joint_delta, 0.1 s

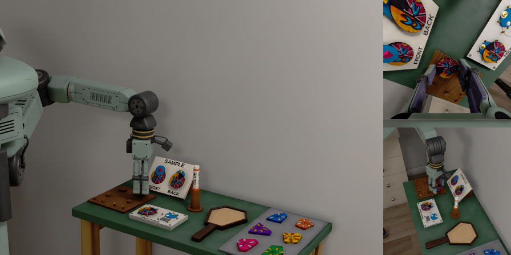R joints -38 109 82 119 69 88 -22, 599 -171 52, 0 0 -100, -87 -50 0, 49. Torso joints 618. Camera -756 -1289 757, 78 55 -29, 58 -81 3

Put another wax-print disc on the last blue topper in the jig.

R558494493499502509580498
